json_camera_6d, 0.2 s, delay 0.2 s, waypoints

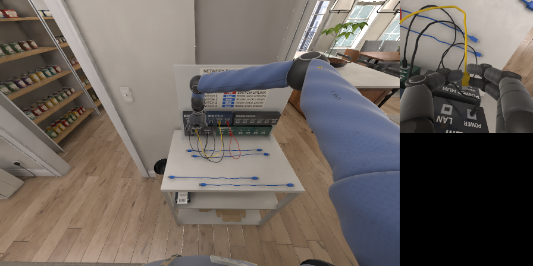R -23 0 928, -5 68 73, -96 18 -23, 7, tips 0 -17 158, 15 9 160, -15 15 160. Base. Head 0 42. Camera 811, 0 -74 -67
{"arm": {"position": [-0.023, 0.000, 0.928], "rotation": [0.288, 0.710, -0.642, -0.956, 0.178, -0.231], "gripper": 0.007, "thumb": [0.000, -0.017, 0.158], "index": [0.015, 0.009, 0.160], "middle": [-0.015, 0.015, 0.160]}, "base": [0.000, 0.000, 0.000], "head": [0.000, 0.734]}

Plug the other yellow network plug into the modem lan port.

{"arm": {"position": [-0.013, -0.031, 0.947], "rotation": [0.023, 0.744, -0.668, -0.999, 0.002, -0.032], "gripper": 0.000, "thumb": [0.000, -0.005, 0.151], "index": [0.015, -0.001, 0.154], "middle": [-0.015, 0.005, 0.154]}, "base": [0.000, 0.000, 0.000], "head": [0.002, 0.733]}
